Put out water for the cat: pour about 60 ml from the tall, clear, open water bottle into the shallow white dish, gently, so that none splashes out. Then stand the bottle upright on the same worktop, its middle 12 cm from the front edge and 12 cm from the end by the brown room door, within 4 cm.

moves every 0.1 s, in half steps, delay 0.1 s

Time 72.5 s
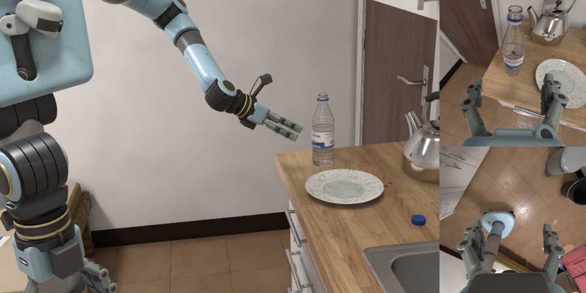C521 R443612384499600500435499424104e387580433 L538625595579554528533501405104e458543630

hold
hold
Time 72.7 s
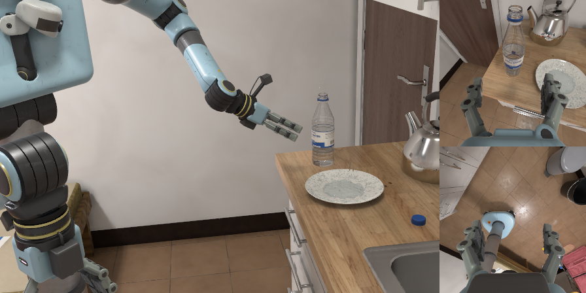C521 R443612384499600500435499424104e387580433 L538625595579554528533501405104e458543630

hold
hold
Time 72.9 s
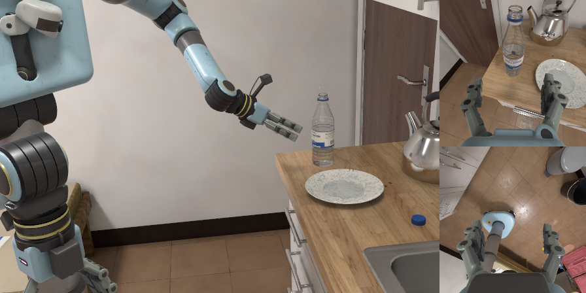C521 R443612384499600500435499424104e387580433 L538625595579554528533501405104e458543630

hold
hold
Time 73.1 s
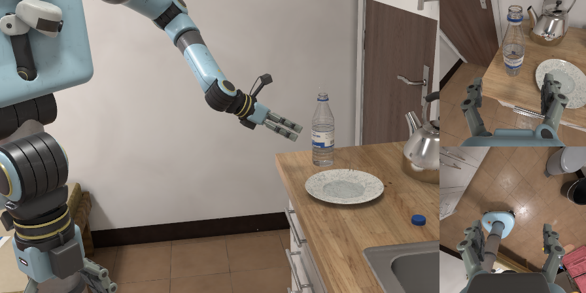C521 R443612384499600500435499424104e387580433 L538625595579554528533501405104e458543630

hold
hold
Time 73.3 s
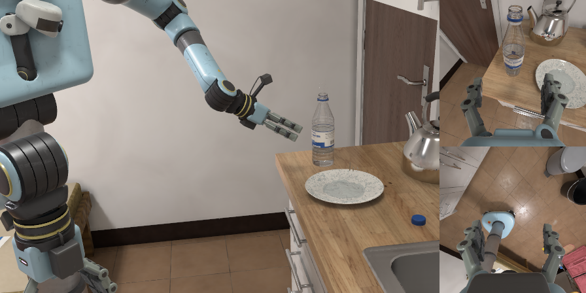C521 R443612384499600500435499424104e387580433 L538625595579554528533501405104e458543630

hold
hold
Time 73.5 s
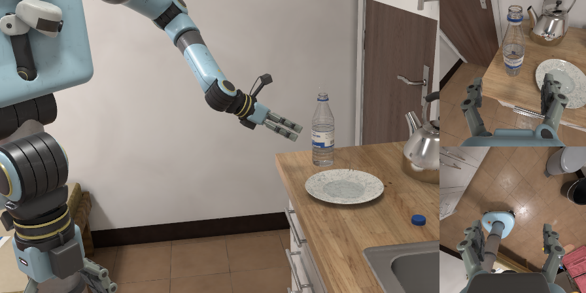C521 R443612384499600500435499424104e387580433 L539625595579554528533501405104e458543630

hold
hold
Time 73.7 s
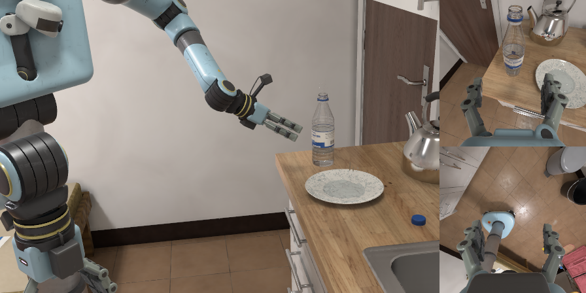C521 R443612384499600500435499424104e387580433 L539625595579554528533501405104e458543630

hold
hold
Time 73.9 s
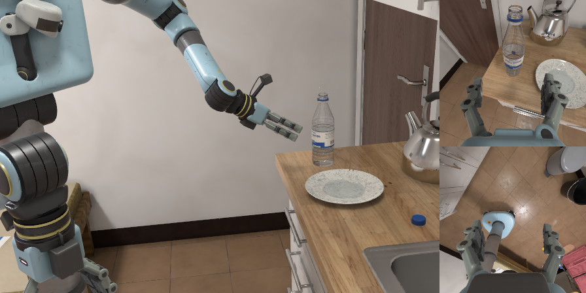C521 R443612384499600500435499424104e387580433 L538625595579554528533501405104e458543630

hold
hold
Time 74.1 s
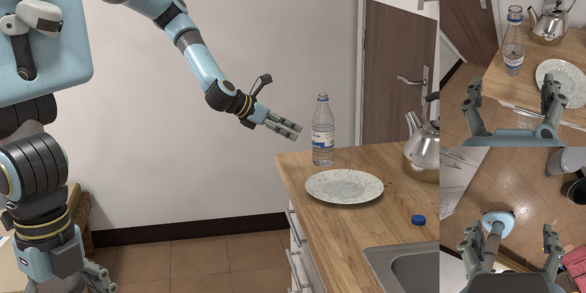C521 R443612384499600500435499424104e387580433 L538625595579554528533501405104e458543630

done
